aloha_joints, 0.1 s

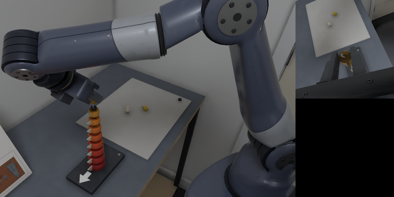R joints -57 40 63 -33 103 -52, 400 311 284, 23 -62 -75, -94 -34 -1, 23. Torso joints 466. Base. Camera -69 516 661, 62 -51 -60, -58 -81 8
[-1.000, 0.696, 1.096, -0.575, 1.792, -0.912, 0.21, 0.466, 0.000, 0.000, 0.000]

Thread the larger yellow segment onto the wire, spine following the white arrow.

[-0.998, 0.713, 1.119, -0.569, 1.758, -0.886, 0.01, 0.466, 0.000, 0.000, 0.000]
